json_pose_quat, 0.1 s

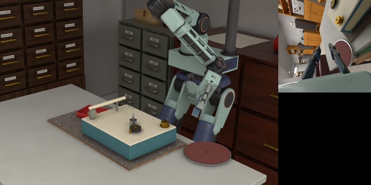R 445 388 152, 86 40 -33, -9 -52 -85, 34. Base. Camera 1704 1394 828, -64 -68 -36, -73 68 2
{"arm": {"position": [0.445, 0.388, 0.152], "rotation": [0.408, -0.768, 0.274, -0.412], "gripper": 0.034}, "base": [0.000, 0.000, 0.000]}

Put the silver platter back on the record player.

{"arm": {"position": [0.414, 0.407, 0.148], "rotation": [0.448, -0.717, 0.321, -0.427]}}
